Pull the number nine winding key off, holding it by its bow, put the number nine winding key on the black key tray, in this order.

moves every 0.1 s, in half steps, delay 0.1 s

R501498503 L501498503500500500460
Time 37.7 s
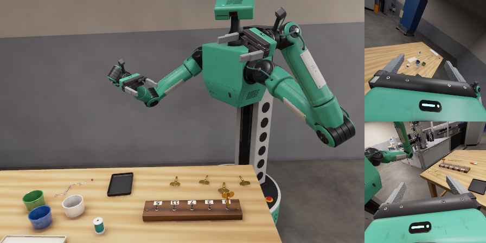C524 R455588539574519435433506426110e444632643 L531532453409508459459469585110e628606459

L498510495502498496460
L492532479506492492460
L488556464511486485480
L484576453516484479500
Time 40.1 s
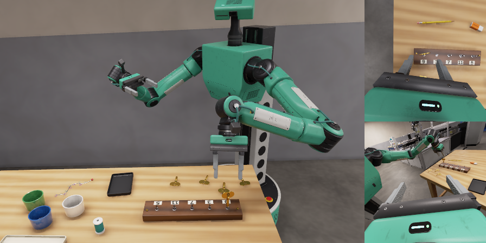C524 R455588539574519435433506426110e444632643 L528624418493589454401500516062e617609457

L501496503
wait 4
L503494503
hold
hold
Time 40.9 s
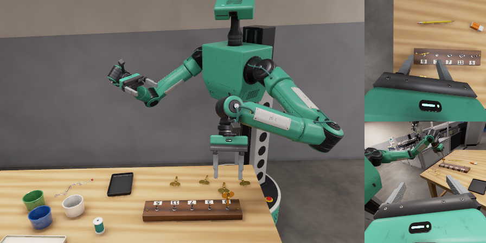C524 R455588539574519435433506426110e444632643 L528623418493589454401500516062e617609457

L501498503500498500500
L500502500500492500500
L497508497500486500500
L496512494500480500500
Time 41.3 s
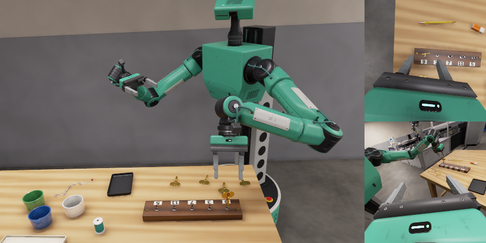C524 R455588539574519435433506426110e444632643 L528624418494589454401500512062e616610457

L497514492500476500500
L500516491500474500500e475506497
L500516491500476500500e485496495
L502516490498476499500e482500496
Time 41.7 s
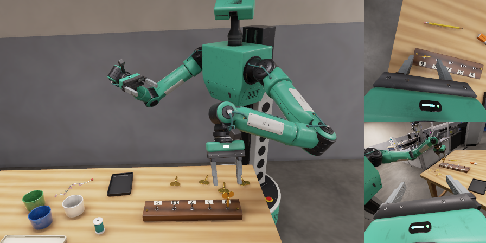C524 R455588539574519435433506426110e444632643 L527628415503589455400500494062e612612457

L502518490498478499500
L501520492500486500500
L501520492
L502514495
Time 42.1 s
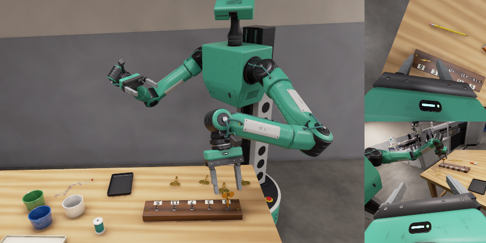C524 R455588539574519435433506426110e444632643 L527633413509589455402500481062e609613456

L501504498
hold
L501498503
L501498503
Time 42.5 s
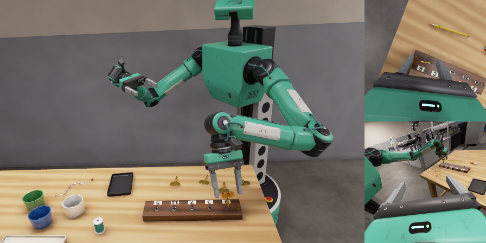C524 R455588539574519435433506426110e444632643 L527634412509589455402500481062e609613457

hold
L501496503500500500460
L501496503500500500460
L501496503500500500460
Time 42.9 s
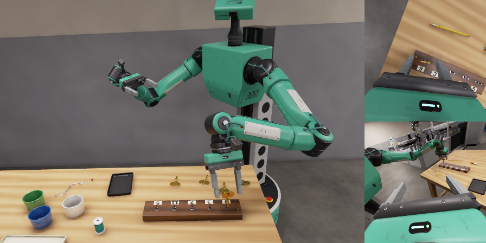C524 R455588539574519435433506426110e444632643 L527634412509589455402500481050e609613457

L501498503500500500460
L501496503
L501490503
L501484503
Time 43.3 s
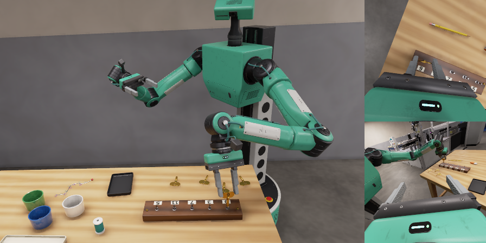C524 R455588539574519435433506426110e444632643 L527634412509589455402500481038e609613457

L500484504
L501486498
L502480501
hold
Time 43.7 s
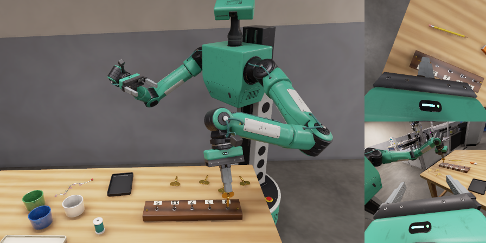C524 R455588538574519435433506426110e444632643 L527630412509589455402500481000e608612456

L501492503
hold
hold
L501498503500500500540
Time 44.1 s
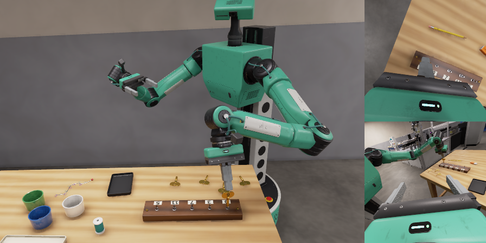C524 R455588539574519435433506426110e444632643 L527629412509589455402500481000e608612456

L501496503500500500540
L501496503500500500540
L501498503500500500534
L501498503
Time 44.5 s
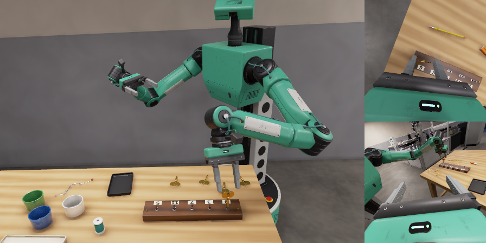C524 R455588539574519435433506426110e444632643 L527629412509589456402500481057e608612456

hold
hold
L501504503
L500514504497502501500
L500520504497504501500
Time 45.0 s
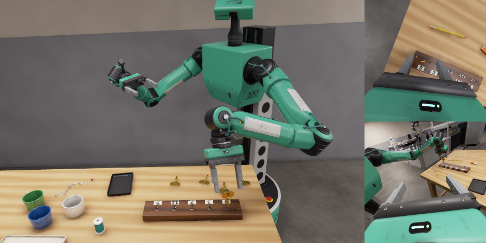C524 R455588539574519435433506426110e444632643 L527630412509589455402500481062e608612456

L501520503500504500500
L501516503500504500500
L501510503
L501504503
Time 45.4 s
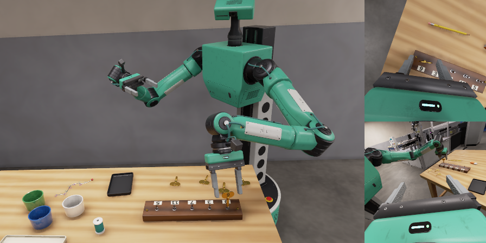C524 R455588539574519435433506426110e444632643 L527635412507589455401500484062e610613457

hold
hold
L501500503500500500490
L501502503
L501502503
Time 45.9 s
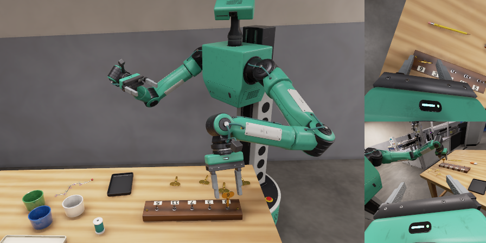C524 R455588539574519435433506426110e444632643 L527636412507589455401500484052e611613457

hold
hold
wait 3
L501496503500500500460
L501496503500500500460
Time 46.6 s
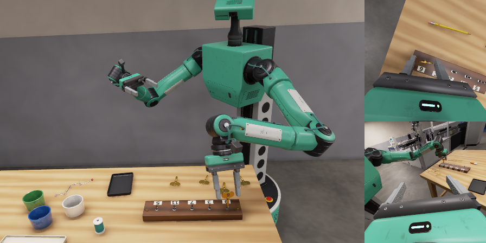C524 R455588539574519435433506426110e444632643 L527636412507589455401500484052e611613457

L499498502500500500460
L501498503500500500490
L501496503499500502490
L501494503499500502490
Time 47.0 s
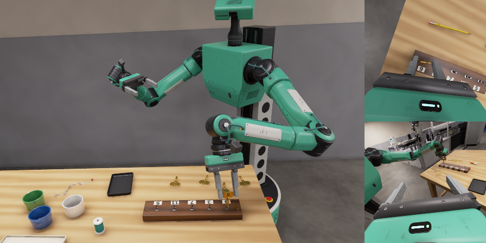C524 R455588539574519435433506426110e444632643 L527636412507589455401500484038e611613457

L501488503
L501480503
L501470503
L501464503
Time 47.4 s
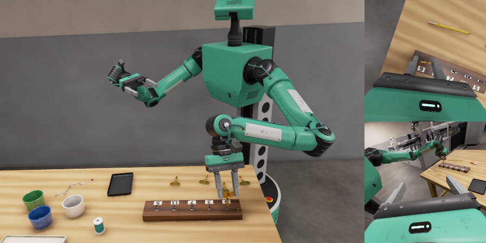C524 R455588538574519435433506426110e444632643 L527635412507589455401500484038e611613457

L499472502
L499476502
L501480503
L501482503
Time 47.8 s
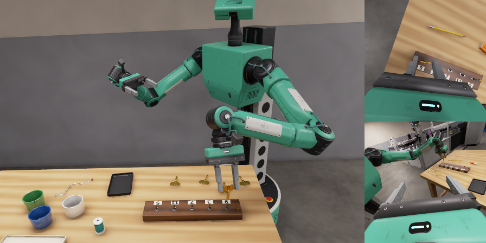C524 R455588539574519435433506426110e444632643 L527629412507589455401500484038e609611456

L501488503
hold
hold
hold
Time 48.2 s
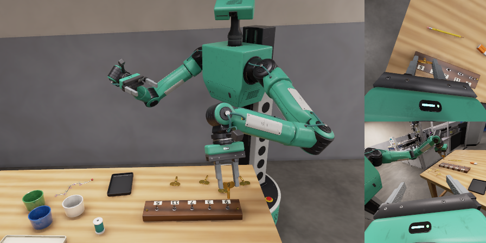C524 R455588539574519435433506426110e444632643 L527627412507589455401500484038e609610456

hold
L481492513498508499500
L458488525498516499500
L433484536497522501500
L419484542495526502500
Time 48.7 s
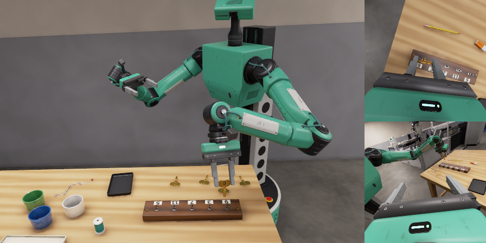C524 R455588539574519435433506426110e444632643 L523626414504589454400500490038e606611455

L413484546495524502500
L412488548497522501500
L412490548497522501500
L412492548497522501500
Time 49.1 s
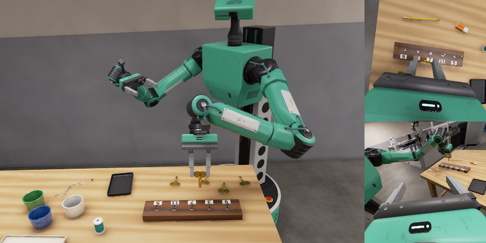C524 R455588539574519435433506426110e444632643 L504623423495587451400499509038e591613456

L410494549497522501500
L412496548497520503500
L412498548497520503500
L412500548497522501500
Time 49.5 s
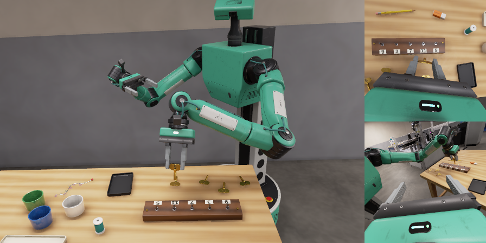C524 R455588539574519435433506426110e444632643 L484623433487586451403499524038e576615458

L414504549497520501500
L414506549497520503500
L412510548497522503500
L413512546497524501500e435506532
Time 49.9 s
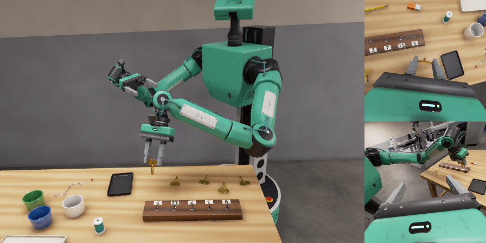C524 R455588539574519435433506426110e444632643 L464624444479585452408499539038e561615462

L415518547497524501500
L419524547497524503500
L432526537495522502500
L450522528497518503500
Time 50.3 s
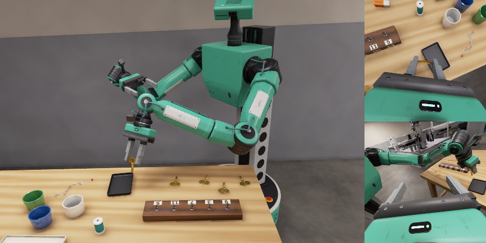C524 R455588539574519435433506426110e444632643 L445628454470584455417500555038e548616469

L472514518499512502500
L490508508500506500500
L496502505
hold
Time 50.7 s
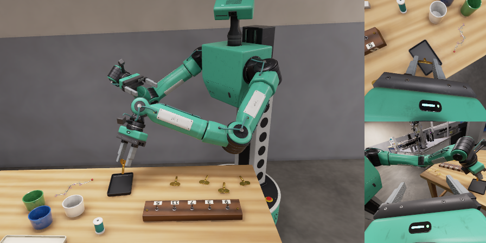C524 R455588539574519435433506426110e444632643 L437632458465583456422500563038e544616471

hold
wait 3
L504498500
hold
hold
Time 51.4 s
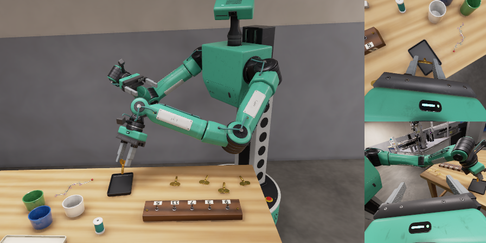C524 R455588539574519435433506426110e444632643 L437632458465583457422500563038e544616471

hold
L491506491500502500507
L480514480
L475520473
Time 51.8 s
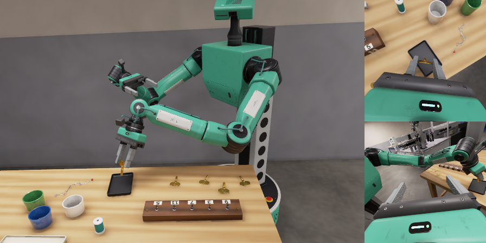C524 R455588539574519435433506426110e444632643 L436634456465583457423501564038e544616471

L474524471
L476530471499500502500
L478532477
L487526485
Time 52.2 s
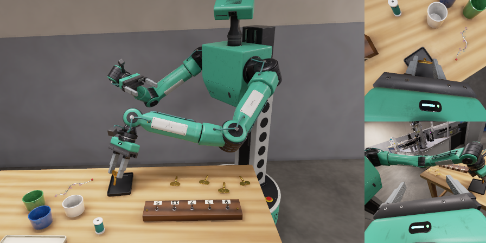C524 R455588539574519435433506426110e444632643 L430640450465583457423500564039e540616474

L497516497
L510508511
L519506522
L519508522500500500507
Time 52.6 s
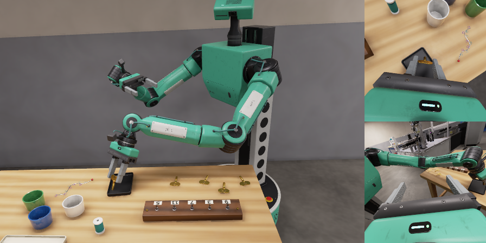C524 R455588539574519435433506426110e444632643 L430644450464583457423500564039e540617474

L516510518
L515516516
L511520514
L507520508
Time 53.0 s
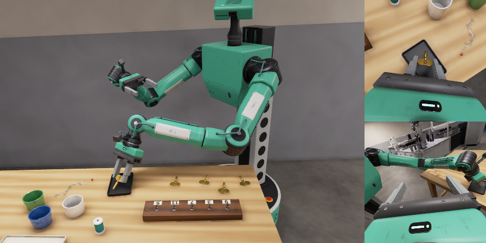C524 R455588539574519435433506426110e444632643 L433647454464583457423500564039e544620474

L505520504
L503516503
L502508501
L502502501
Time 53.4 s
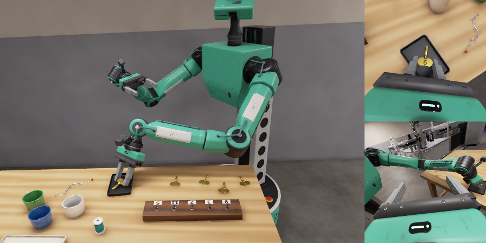C524 R455588539574519435433506426110e444632643 L433651455464583457423500564039e545623474

hold
hold
L502500501500500500513
hold
hold
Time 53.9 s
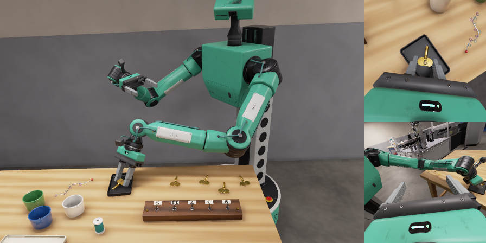C524 R455588539574519435433506426110e444632643 L433651455464583457423500564049e545623474

hold
L502492501
L501482503
L505462504
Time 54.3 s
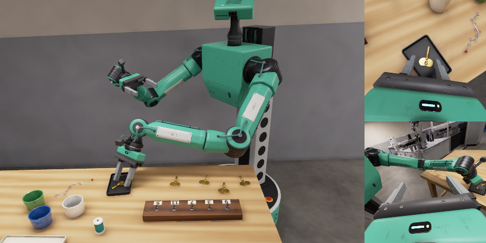C524 R455588539574519435433506426110e444632643 L434651455464583457423500564052e545623474

L509442509
L513428515
L517416521
L518422524
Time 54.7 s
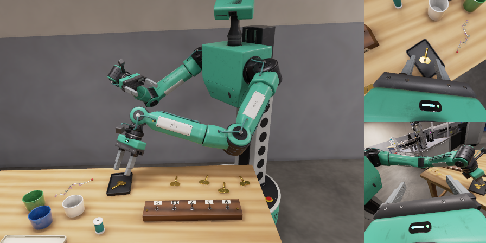C524 R455588539574519435433506426110e444632643 L436638457464583457423500564052e545619472

L517436521
L511462514
L504484506
hold
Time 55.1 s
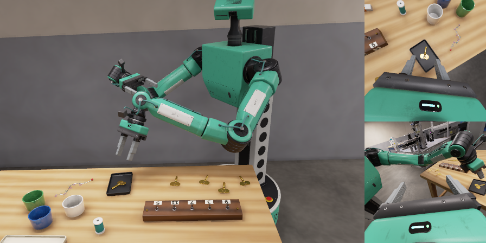C524 R455588539574519435433506426110e444632643 L438626460464583457423500564052e544615470

L502498501
hold
hold
hold
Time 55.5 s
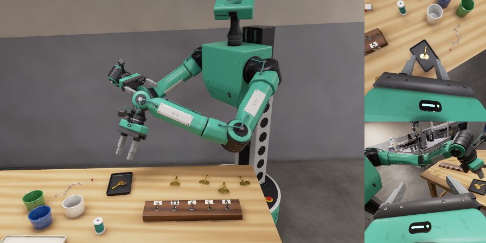C524 R455588539574519435433506426110e444632643 L438626461464583457423500564052e544614470

hold
hold
hold
hold
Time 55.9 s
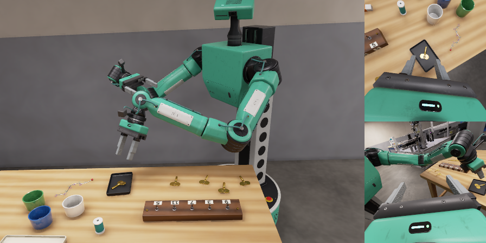C524 R455588539574519435433506426110e444632643 L438626460464583457423500564052e544614470

done
